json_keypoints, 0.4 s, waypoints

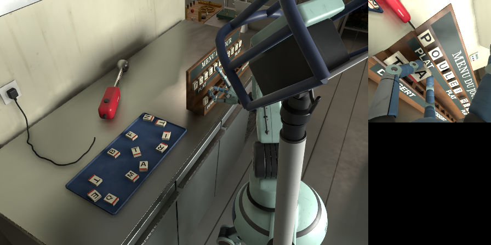R 275 -494 117, 95 -30 -2, -26 -84 48, 92, tips 0 -25 147, 98 57 127, -21 13 146. Base. Camera 42 705 971, 23 -71 -66, -96 -29 -1
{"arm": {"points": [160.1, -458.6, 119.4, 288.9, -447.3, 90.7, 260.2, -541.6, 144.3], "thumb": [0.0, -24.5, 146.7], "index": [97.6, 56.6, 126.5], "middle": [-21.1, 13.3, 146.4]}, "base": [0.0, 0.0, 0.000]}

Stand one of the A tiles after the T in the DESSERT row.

{"arm": {"points": [157.7, -465.5, 108.3, 284.5, -452.8, 85.3, 263.6, -536.3, 131.3], "thumb": [0.0, -17.9, 144.5], "index": [97.4, 56.2, 126.0], "middle": [-14.3, 4.3, 142.8]}}
